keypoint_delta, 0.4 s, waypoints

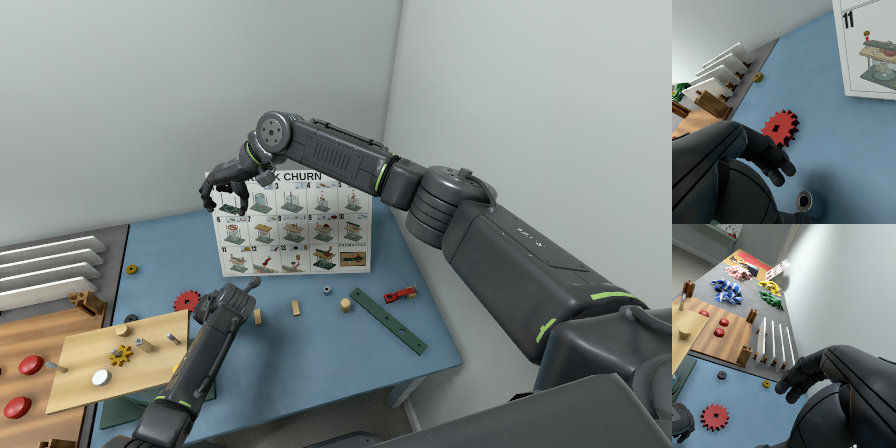R -216 475 412, -18 96 -20, -98 -16 12, 46, tips 13 10 104, 20 68 105, 5 69 105, -9 34 55, -18 33 50. L -286 761 309, 0 100 1, 92 0 -40, 31, tips 12 -17 104, 20 -61 105, 5 -61 105, -8 -34 55, -17 -33 50. Base. Camera 809, 0 79 62, 100 0 0

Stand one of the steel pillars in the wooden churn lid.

R500500500495499500504501499t500500500i500501500r500500499l500500500 L500525499493499504506499498t500495500i500504500m500505500r500501500l500500500 B500500500
